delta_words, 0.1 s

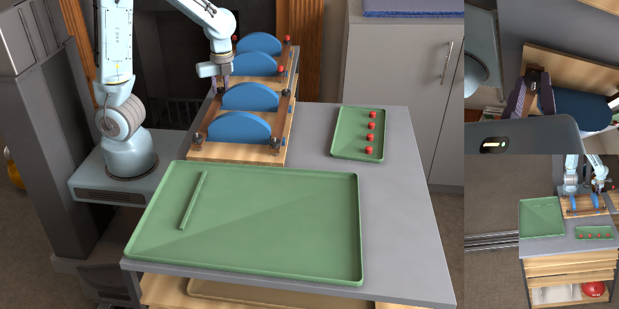R -62 596 1197, 0 100 0, 96 0 28, 25. Base. Camera 654, -4 58 82, 100 6 0

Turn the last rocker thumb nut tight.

R right 2 near 4 cw 13 close 25 B500500500
